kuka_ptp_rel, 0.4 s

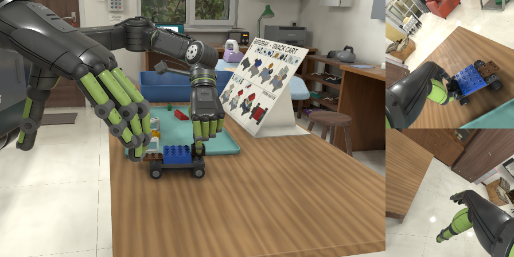R joints 139 88 -105 111 89 -87 24, 402 -423 1046, 1 0 -100, 100 0 1, 96, tips 15 -12 123, 21 106 124, 4 106 125, -13 107 122, -28 104 102. L joints 96 34 -100 86 118 -53 -39, 511 58 864, 0 0 -100, -14 99 0, 16, tips 15 -24 124, 16 -65 125, 7 -45 63, -10 -43 56, -22 -42 51. Torso joints 309. Base. Camera 528 -783 1180, -4 95 -31, 100 4 2

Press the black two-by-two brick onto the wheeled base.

L: PTP_REL {A1 -0.08, A2 -0.02, A3 -0.02, A4 0.07, A5 -0.10, A6 0.10, A7 0.08}
L: GRIP(0.6)
